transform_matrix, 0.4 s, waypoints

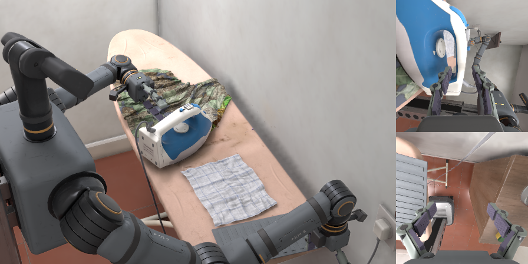R 598 -326 69, 0 0 -100, 0 -100 0, 106. L 490 345 128, 13 -98 -15, 4 -15 99, 48. Camera -171 -1077 1342, 37 67 -64, 87 -49 0
right matrix: 1.000 0.000 -0.002 0.598 0.000 -1.000 -0.002 -0.326 -0.002 0.002 -1.000 0.069; gripper: 0.106
left matrix: 0.991 0.039 0.129 0.490 0.133 -0.149 -0.980 0.345 -0.019 0.988 -0.153 0.128; gripper: 0.048

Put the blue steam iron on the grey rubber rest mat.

right matrix: 1.000 0.000 -0.001 0.598 0.000 -1.000 -0.001 -0.326 -0.001 0.001 -1.000 0.068
left matrix: 0.992 0.034 0.121 0.514 0.124 -0.136 -0.983 0.307 -0.017 0.990 -0.139 0.119
